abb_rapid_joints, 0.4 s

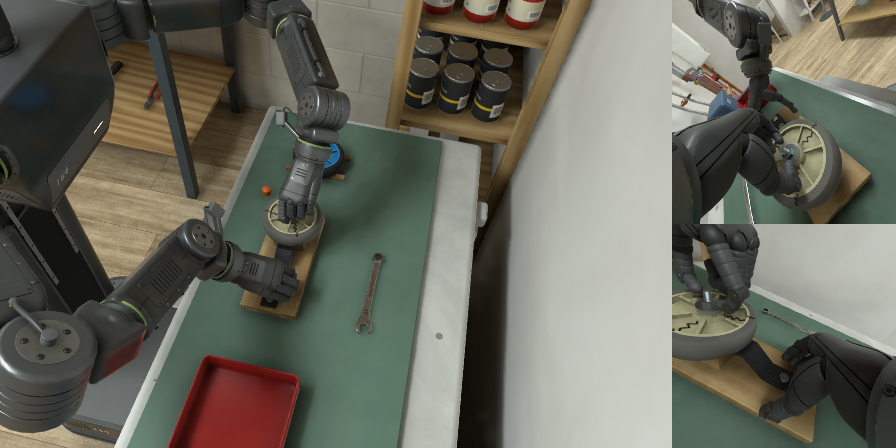R joints 94 40 -121 126 -154 54 -58, 454 -52 47, 1 37 -93, 100 0 1, 65, tips 12 0 104, 17 78 106, 3 78 105, -11 78 102, -24 80 90. L joints 88 40 -97 99 115 -55 -51, 467 58 100, 0 1 -100, 17 98 1, 15, tips 14 -20 90, 14 -59 92, 5 -37 62, -9 -34 55, -18 -33 50. Torso joints 724. Base. Camera 636 -547 886, -9 60 -79, 98 21 5
T_ROB_R: MoveAbsJ [93.7,40.2,-121.4,126.4,-154.1,54.1,-58.1], vmax, fine, tool0;
T_ROB_R: g_MoveTo 65.0;
T_ROB_R: Set_thumb [12.5,0.4,104.5];
T_ROB_R: Set_index [17.4,78.3,105.6];
T_ROB_R: Set_middle [3.0,77.8,104.9];
T_ROB_R: Set_ring [-10.6,78.4,102.2];
T_ROB_R: Set_little [-23.6,79.7,90.0];
T_ROB_L: MoveAbsJ [87.9,39.6,-97.4,99.2,114.8,-55.3,-50.8], vmax, fine, tool0;
T_ROB_L: g_MoveTo 15.1;
T_ROB_L: Set_thumb [14.2,-19.9,90.5];
T_ROB_L: Set_index [14.0,-58.6,91.9];
T_ROB_L: Set_middle [5.1,-36.6,62.3];
T_ROB_L: Set_ring [-8.6,-33.8,55.3];
T_ROB_L: Set_little [-18.3,-33.1,49.6];
Set_torso [724.3];
Set_base [0.0,0.0,0.0];

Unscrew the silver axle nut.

T_ROB_R: MoveAbsJ [93.3,40.1,-121.6,125.5,-153.2,52.9,-58.2], vmax, fine, tool0;
T_ROB_R: g_MoveTo 64.9;
T_ROB_R: Set_thumb [12.3,0.4,104.5];
T_ROB_R: Set_index [17.4,78.1,104.8];
T_ROB_R: Set_middle [3.0,77.2,105.1];
T_ROB_R: Set_ring [-13.6,79.4,102.2];
T_ROB_R: Set_little [-23.6,80.2,89.7];
T_ROB_L: MoveAbsJ [87.8,39.6,-97.5,99.0,114.5,-54.9,-50.4], vmax, fine, tool0;
T_ROB_L: g_MoveTo 10.4;
T_ROB_L: Set_thumb [14.7,-23.9,90.5];
T_ROB_L: Set_index [14.5,-54.6,91.9];
T_ROB_L: Set_middle [5.1,-36.7,62.0];
T_ROB_L: Set_little [-17.9,-33.1,48.9];
